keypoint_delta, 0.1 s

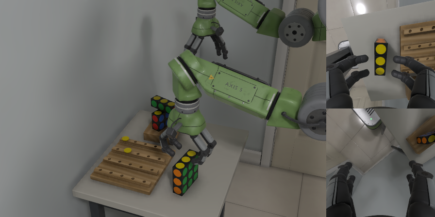R 132 552 1239, 0 100 0, -88 0 -48, 126, tips 18 -74 147, 18 74 147, -18 74 147, -18 -74 147. L 48 642 812, 0 100 0, -85 0 53, 50, tips 18 33 132, 18 -33 132, -18 -33 132, -18 33 132. Base. Camera 1518, -1 52 86, 100 2 0

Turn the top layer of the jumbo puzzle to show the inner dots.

R500500500m500500500 L500506500497500502505500497t500500500i500500500m500500501r500500500 B500500500
